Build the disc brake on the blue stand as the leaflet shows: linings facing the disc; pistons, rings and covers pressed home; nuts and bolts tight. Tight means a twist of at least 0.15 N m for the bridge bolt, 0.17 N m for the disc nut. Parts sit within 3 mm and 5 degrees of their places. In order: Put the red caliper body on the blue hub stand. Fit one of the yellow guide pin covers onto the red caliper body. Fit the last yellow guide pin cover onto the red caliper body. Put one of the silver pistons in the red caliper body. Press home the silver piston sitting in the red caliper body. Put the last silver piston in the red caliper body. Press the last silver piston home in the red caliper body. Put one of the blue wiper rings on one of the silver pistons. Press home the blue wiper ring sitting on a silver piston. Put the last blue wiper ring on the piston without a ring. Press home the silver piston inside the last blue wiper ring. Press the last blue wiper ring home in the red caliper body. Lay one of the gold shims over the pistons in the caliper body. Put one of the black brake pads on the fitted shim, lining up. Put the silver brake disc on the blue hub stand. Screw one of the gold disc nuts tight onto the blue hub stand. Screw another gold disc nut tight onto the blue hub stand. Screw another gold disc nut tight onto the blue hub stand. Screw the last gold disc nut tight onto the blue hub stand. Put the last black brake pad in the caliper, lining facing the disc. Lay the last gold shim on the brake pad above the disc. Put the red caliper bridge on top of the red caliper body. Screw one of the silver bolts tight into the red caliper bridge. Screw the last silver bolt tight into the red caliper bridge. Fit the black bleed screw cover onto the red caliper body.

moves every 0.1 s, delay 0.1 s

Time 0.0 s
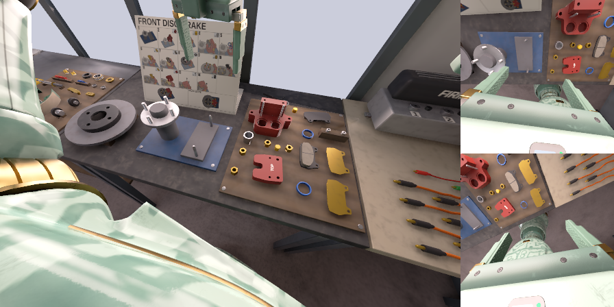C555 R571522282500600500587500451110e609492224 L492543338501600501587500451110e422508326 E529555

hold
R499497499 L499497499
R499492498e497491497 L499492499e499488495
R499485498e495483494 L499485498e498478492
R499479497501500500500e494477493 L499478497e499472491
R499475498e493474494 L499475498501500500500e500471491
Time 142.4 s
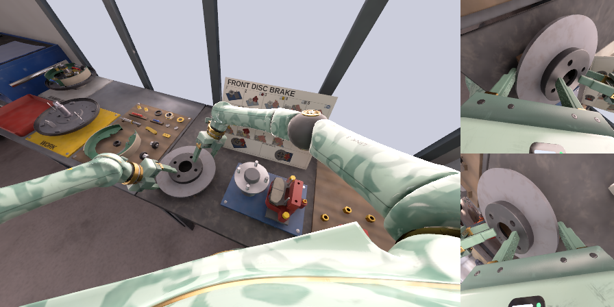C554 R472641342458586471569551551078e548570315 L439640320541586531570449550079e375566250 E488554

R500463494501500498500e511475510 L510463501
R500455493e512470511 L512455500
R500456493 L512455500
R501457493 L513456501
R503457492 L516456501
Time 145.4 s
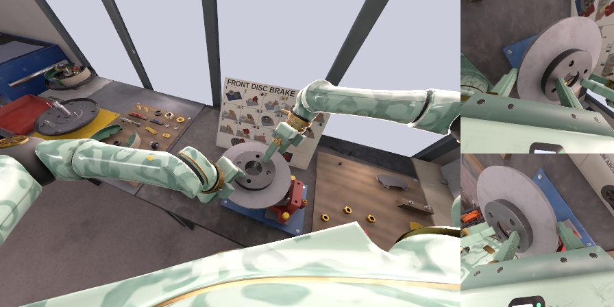C554 R536613324460587470569550552076e615549298 L503613300536588530570453554077e410562287 E488554

R491502493 L505499500
hold
hold
R492493494
R492493494499501501500
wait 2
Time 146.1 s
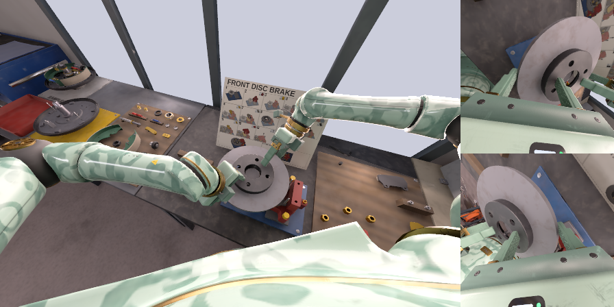C554 R535617323458586469568552552076e615551297 L503616300535589529571455554077e411563287 E488554

R492497495 L505495503
R492500494 L506498503
R492501494 L506499502501501499500
R492500494 L506499502
R492500495 L505499503
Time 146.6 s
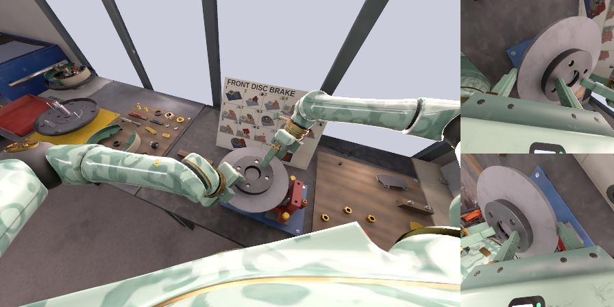C554 R536619323458585469568552552076e615552297 L503618299535589528571455554077e411564286 E488554

R491500495 L505499503
hold
R492495494
hold
hold
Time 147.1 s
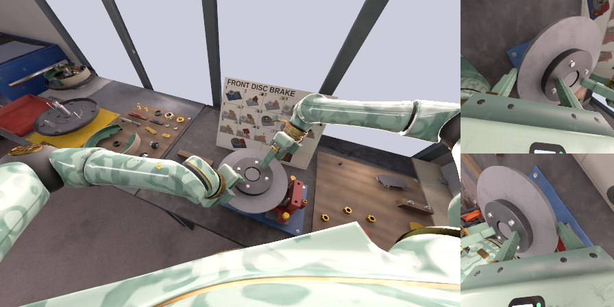C554 R536621323458585469568552552076e614553298 L503620300535589528571455554077e411566286 E488554

hold
R491499495 L505498503
R492504495 L505503502
R492506494 L506505502
R492504495 L506503503
R492500494 L505499503
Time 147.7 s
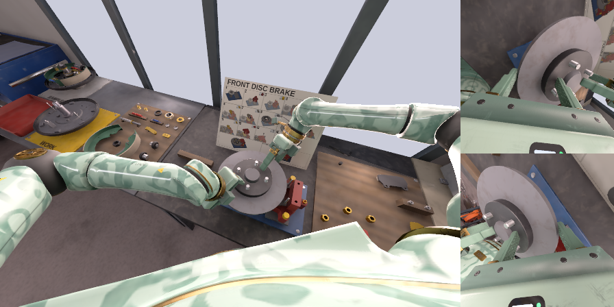C554 R536625323458586469568552552076e614554298 L503624300535589528571455554077e411569285 E488554

hold
hold
R496499497499500500512 L503499501501501500512
R500499499 L501500500500500500500
R504500501
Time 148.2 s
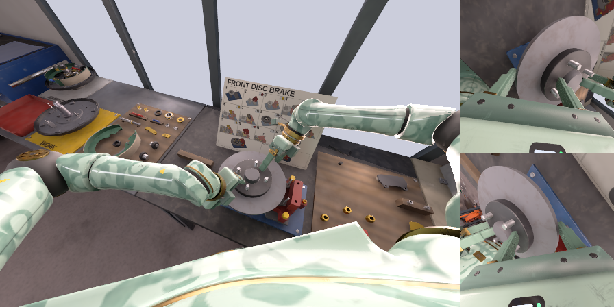C554 R536625323458585469568552552079e613555299 L503624300535589529571455554082e412569285 E488554

R503497502 L498498499
R506488505 L495488496
R512477508501500500500 L489479493500500501500
R516471510 L480476494498500504500
R520470512 L471477497495501507500
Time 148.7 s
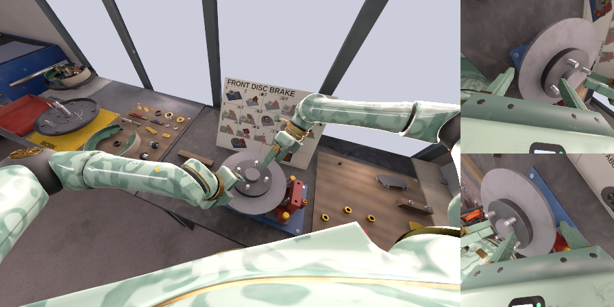C554 R538621325458585469568552552088e615552297 L501620299534589528571455554089e410566285 E488554

R530469514501500498500 L458479501490501512500
R540469512504500494460 L446480504487502516500
R548479496511501484460 L441479505487502517500
R550492478518501475462 L439479505488501516500
R545501470520501472500 L437481504490500513500
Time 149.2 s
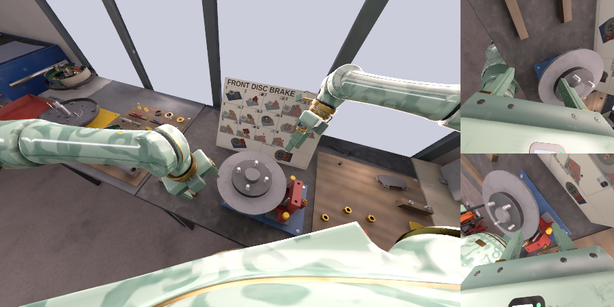C554 R553607330463589473571545554059e623544289 L481610299518597515578477558089e398547284 E488554

R536504472517501475500 L435483504492499510500
R520503484510501485500 L434487505494498506500
R507501494504501494500 L435490506497497503500
L435492505499496502500
L434492504500496501500
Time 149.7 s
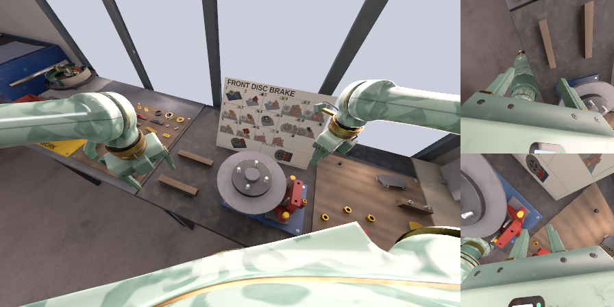C554 R571607319499600500582501558036e631542277 L445601302501600500579499561089e381536268 E488554

L434491504500496501500
L434492504500496501500
L434492505500497501500
L436492505500497501500
L443493504500497501500
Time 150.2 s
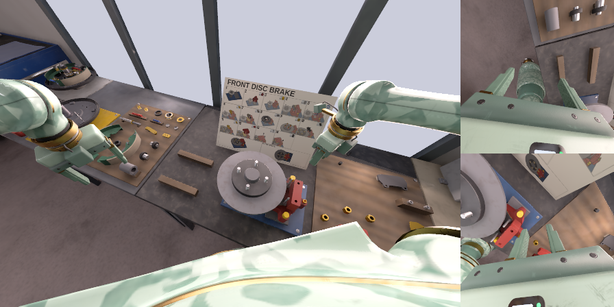C554 R571607319500600500582500558036e631542278 L410597304500600500575499566089e368536245 E488554

L453495502500497501500
L472497501
hold
hold
L500499500
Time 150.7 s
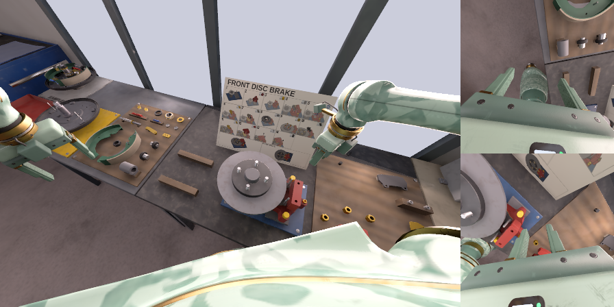C554 R571607319500600500582500558036e631542278 L391594306500600500573500569089e366537237 E488554

B500500499
B500498491
B500496477
B499493461
B498490447
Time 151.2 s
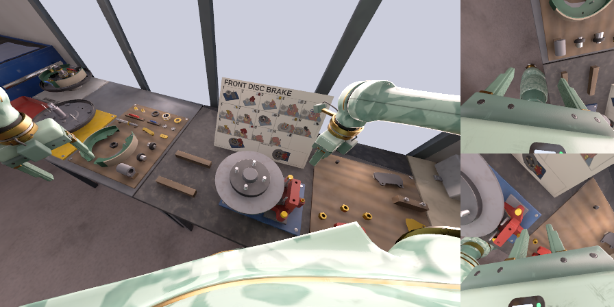C554 R572607319500600500582500558036e631542278 L391594306500600500573500569089e366537238 E488554

B498488436
B498487430
B498486429
B498487432
B498488438
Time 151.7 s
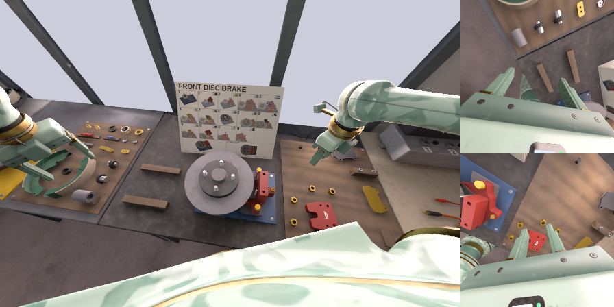C554 R571607319500600500582500558036e631542277 L391594306500600500573500569089e366537237 E488554

B499491449
B499493463
B500496480
hold
hold
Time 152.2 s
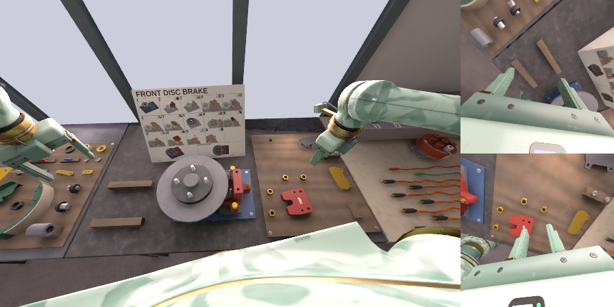C554 R571607319500600500582501558036e630542277 L391594306499600500573500569089e365537237 E488554

hold
hold
hold
R494497497500485500500
R486496494500469500500
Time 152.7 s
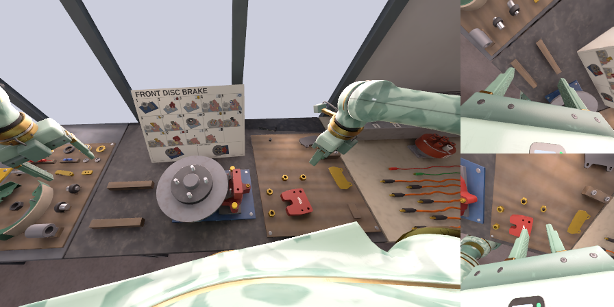C554 R571607319500600500582500558036e630542278 L391594306500600500573500569089e366537237 E488554

R480501492500458500500
R478508490500452501500
R477511490500448501500
R477512490500448501500
R477511490500448500500
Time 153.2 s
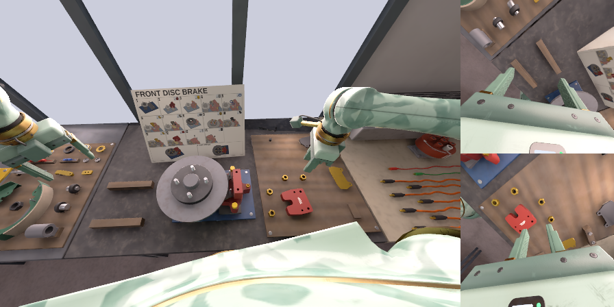C554 R563608316500600499529501596036e627544284 L391594306500600500573500569089e366537237 E488554

R477511490501448501500
R477512490500448501500e486508518
R477513490500448501500
R477516491501448501500
R477521490501449501500
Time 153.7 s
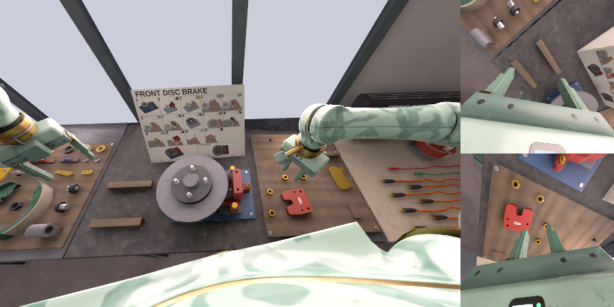C554 R550615311500600499438501579036e619549294 L391594306499600500573500569089e366537237 E488554

R481530491500456501500
R485537494500465501500
R491539496500480500500
R497535498501492500500
R500522499
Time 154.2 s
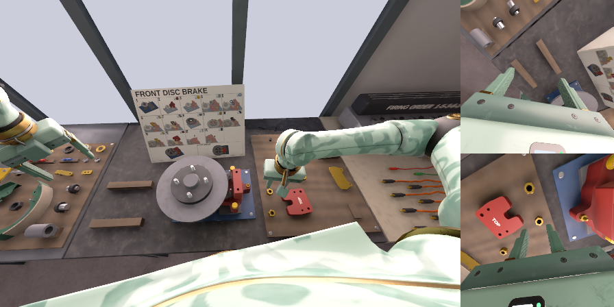C554 R540632306500600499401500510036e610561300 L391594306500600500573500569089e366537237 E488554

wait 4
R500500500
hold
hold
hold
R500505501499499500500
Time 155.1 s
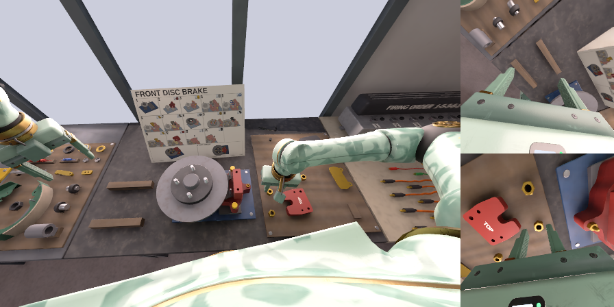C554 R540638306500600500400500509036e610564299 L391594306500600500573500569089e366537237 E488554

R499511502
R498514502500499501500
R499513502500499501500
R499508501500499500500
R500504500
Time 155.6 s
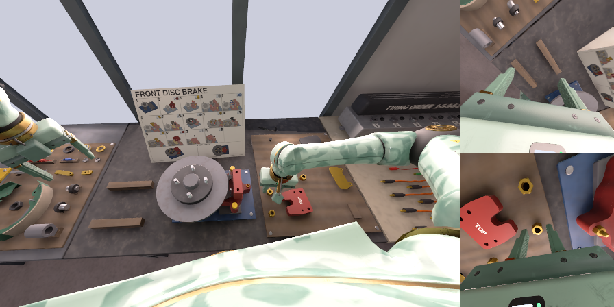C554 R539643307500600499400500507036e609567299 L391594306500600500573500569089e366537237 E488554

hold
hold
hold
R500499500500500500464
hold
hold
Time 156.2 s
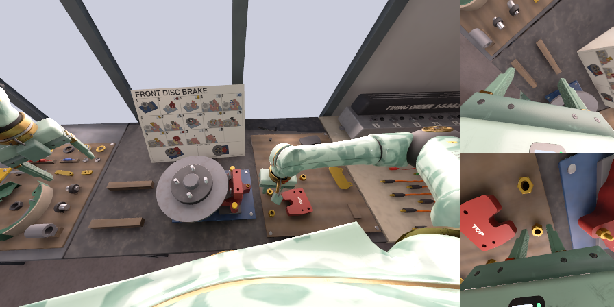C554 R539644307500600499400500506031e608567299 L391594306500600500573500569089e366537237 E488554

hold
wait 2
R500484500
R499468500500499500500
R495461499500494500500
R489461499500488500500
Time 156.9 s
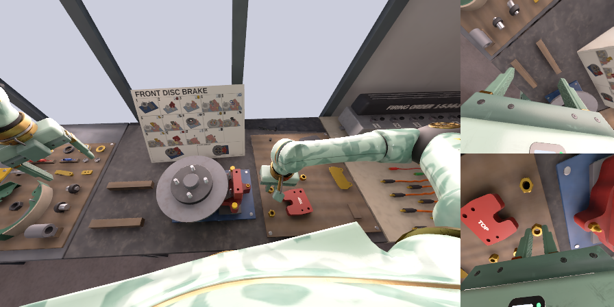C554 R539640307500600500400500506020e609564299 L391594306500600500573500569089e366537237 E488554

R476462500500475500500
R463465500500462500500
R454470500500453500500
R451475500500450500500
R450477500500449501500
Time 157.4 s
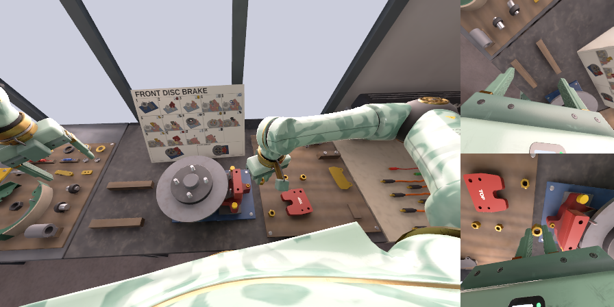C554 R524619307500600500411500454020e597557311 L391594306499600500573500569089e366537237 E488554

R449477500500448501500
R449477500500448501500
R449477500500448501500
R450479500500448501500
R452485500501451501500
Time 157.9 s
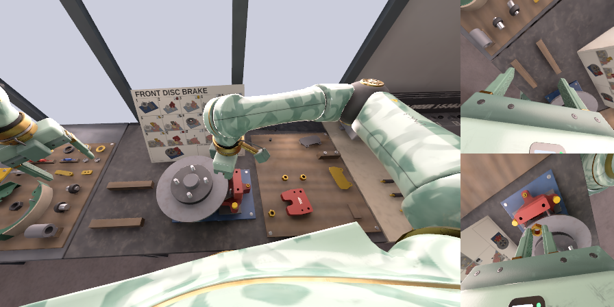C554 R497607307501600499485499401020e568554320 L391594306499600500573500569089e366537237 E488554

R466504500501466501500
R482521500500482501500
R495519500500493501500
R500508500
hold
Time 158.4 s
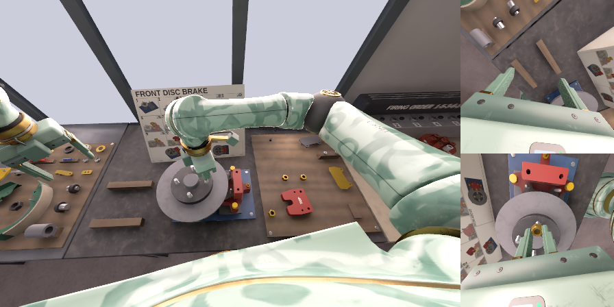C554 R482609307501600500538499408020e553560319 L391594306500600500573500569089e366537237 E488554

R501500499500500500500
R501500500
hold
R500500500
hold
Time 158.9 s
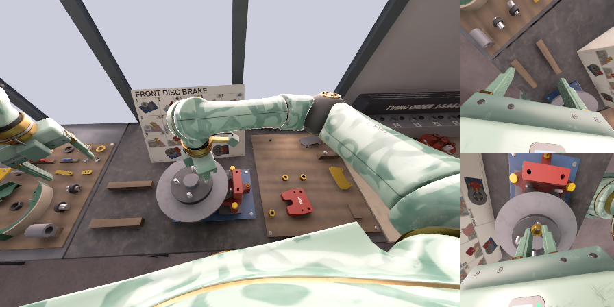C554 R482609307500600500538500408020e553561319 L391594306500600500573500569089e366537237 E488554

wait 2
R498502498
R496505496501499500500
R497506496
R498506498
R500507499
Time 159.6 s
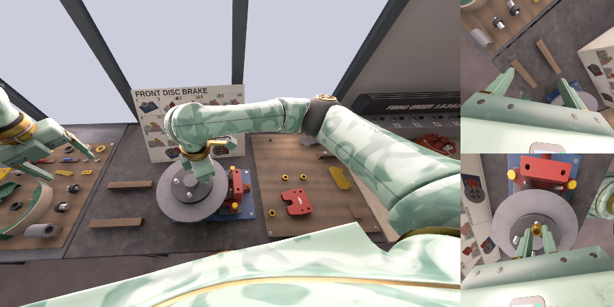C554 R481611306501600501539501408020e552562318 L391594306500600500573500569089e366537237 E488554

R500509499
R500510500
R500509500500504500500e500509496
R500505500500523500500e500502499
R500501500500544500500e499492503
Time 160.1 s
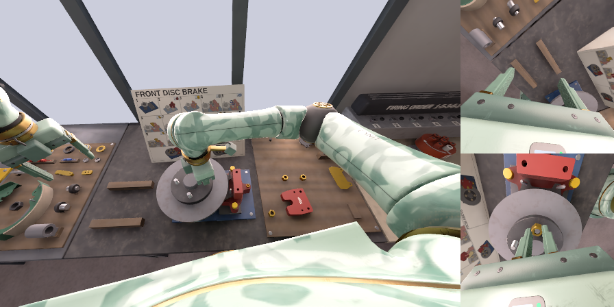C554 R480616306501600501534500406020e552566317 L391594306500600500573500569089e366537237 E488554

R500501500500555499500
R500501500500557499500
R500501500500557500500
R501501500500557500500
R501501499499558500500
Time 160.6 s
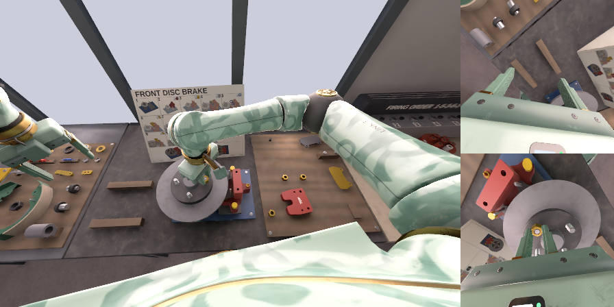C554 R480616307501600500448500415020e552559319 L391594306499600500573500569089e366537237 E488554

R501501499499558500500e500489502
R501501499499557500500
R501501499499557499500
R501501499499557499500
R501501499499557499500
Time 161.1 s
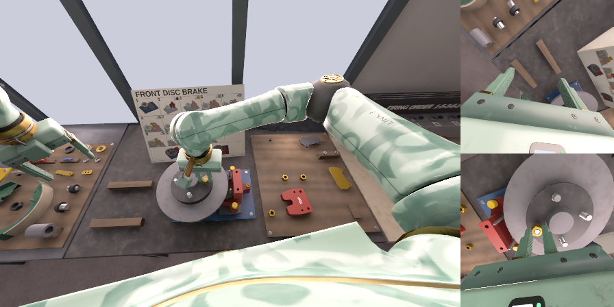C554 R481616307499600500400499503020e552552320 L391594306500600500573500569089e366537238 E488554

R501501498500557499500e498489501
R501501498500557499500
R501501498499557500500
R501501498499557500500
R501501498499557499500
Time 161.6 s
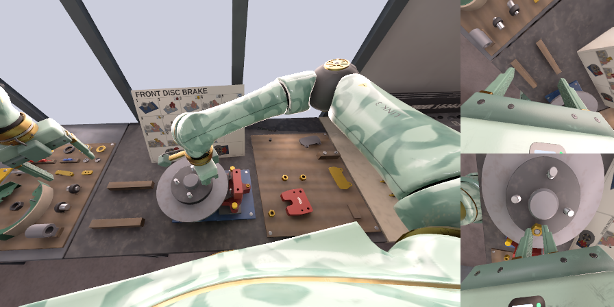C554 R481616307498600501462498592020e551546321 L391594306500600500573500569089e366537237 E488554

R501501498499558499500
R500501497499558499500
R500501497499557499500
R500501497499557500500
R500501497499557500500
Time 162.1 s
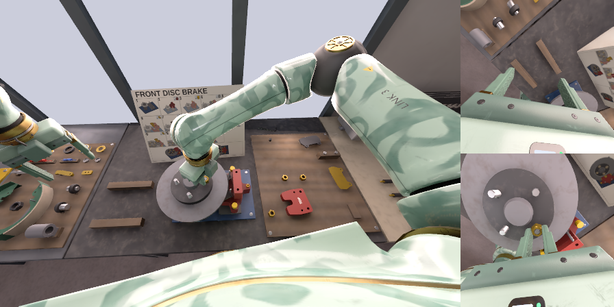C554 R480616307499600502561499579020e548537321 L391594306499600500573500569089e366537237 E488554

R500501497499557500500e494487498
R500501497499557500500
R500501497499557500500
R500501497499554500500
R500501497499534500500
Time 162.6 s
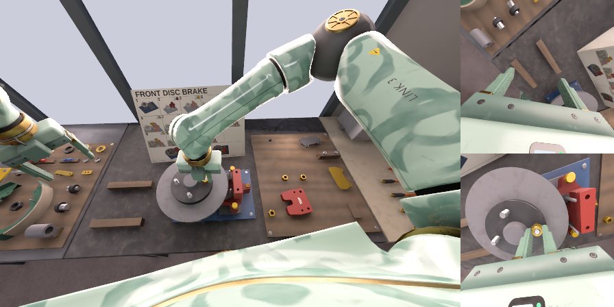C554 R480616307500600503600500498020e544528319 L391594306500600500573500569089e366537237 E488554

R501500497499513500500
hold
hold
R501501497499499500510
hold
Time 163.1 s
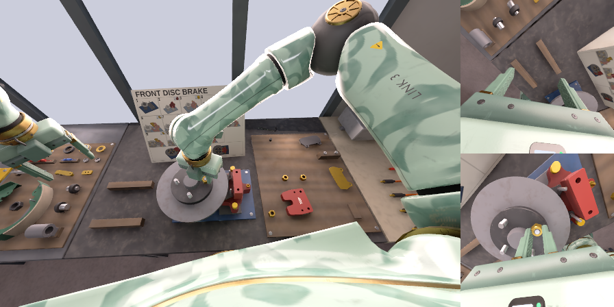C554 R480616307500600503594501467020e543526318 L391594306500600500573500569089e366537237 E488554

R500500498
hold
R499500499500496500500
R500500499500475500500
R500500499500453500500
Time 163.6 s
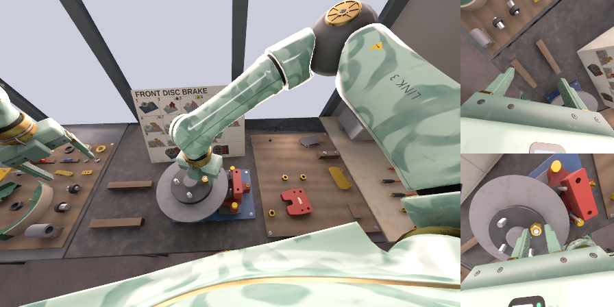C554 R481616306500600502595501469030e543526319 L391594306500600500573500569089e366537237 E488554

R501500500500442500500
R501500500500440500500
R501500500500440500500
R500500500500441501500
R500499500500441501500
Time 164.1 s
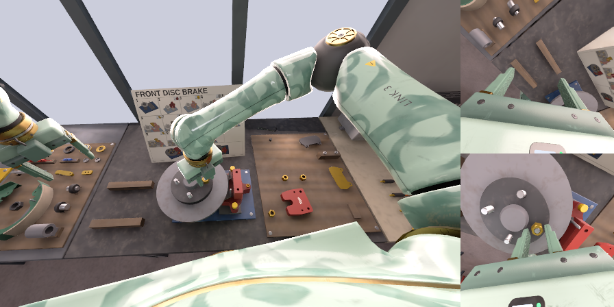C554 R481616306499600502579499562030e547534320 L391594306500600500573500569089e366537237 E488554

R501500500500440500500
R501500500501440500500
R500500500501440501500e506519500
R500499500500441501500
R500499501500441500500
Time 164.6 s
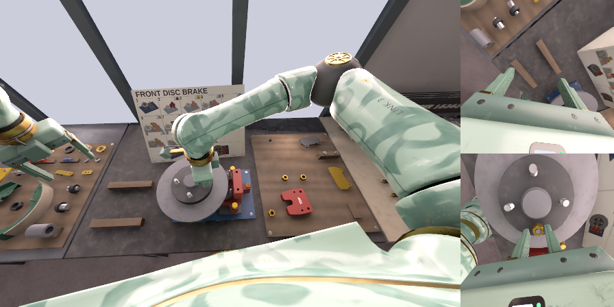C554 R481617306498600501481499598030e551543321 L391594306500600500573500569089e366537237 E488554

R500500501501440500500
R499500500501440501500
R500500500501441501500
R500499500501441501500
R500500500501440501500
